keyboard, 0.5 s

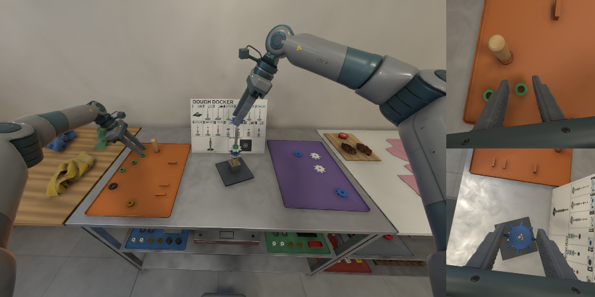R 52 279 517, -42 91 1, 3 0 100, 57. L -449 530 629, 41 91 10, 24 0 -97, 42. Base. Head 1 40. Camera 588, 0 64 77, 100 0 0

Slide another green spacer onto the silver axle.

R> a1 f25 s1 x5 L> f34 w3
